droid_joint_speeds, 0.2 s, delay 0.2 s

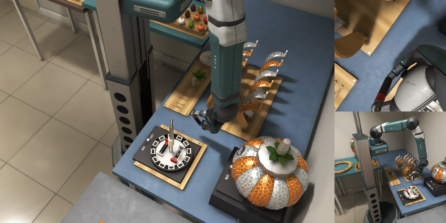R joints 45 71 95 37 -31, 293 -240 100, -77 34 -54, 57 1 -82, 29, tips 15 16 124, 15 77 126, 6 45 63. Torso joints 935. Base. Camera 415 -874 978, -22 57 -79, 93 36 0

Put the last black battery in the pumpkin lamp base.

[-0.04, 0.04, -0.08, 0.06, 0.05, 0.85, 0.000, 0.000, 0.000, 0.000, 0.000, 0.000, 0.000, 0.000, 0.000, 0.000, -0.005, 0.000, -0.03]
